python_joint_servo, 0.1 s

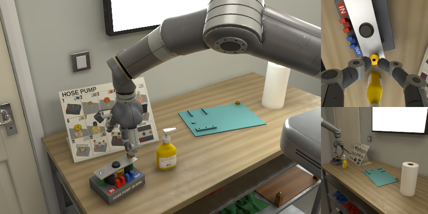R joints -81 64 -53 87 38 70 -7, 485 452 957, 0 0 -100, 100 -1 0, 10, tips 0 -18 176, 30 124 157, 0 16 178, -30 124 158. Torso joints 878. Base. Camera -307 716 1535, 80 -38 -46, -44 -90 -1
arm.servo_j([-1.406, 1.110, -0.933, 1.516, 0.655, 1.219, -0.116])
arm.gripper.move(0.010)
arm.move_thumb(0.000, -0.018, 0.176)
arm.move_index(0.030, 0.124, 0.157)
arm.move_middle(0.000, 0.016, 0.178)
arm.move_ring(-0.030, 0.124, 0.158)
torso.move(0.878)
base.move(0.000, 0.000, 0.000)

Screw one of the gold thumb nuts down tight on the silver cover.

arm.servo_j([-1.357, 1.056, -0.840, 1.514, 0.576, 1.157, -0.477])
arm.gripper.move(0.011)
arm.move_index(0.030, 0.125, 0.157)
arm.move_middle(0.000, 0.015, 0.178)
arm.move_ring(-0.030, 0.124, 0.157)
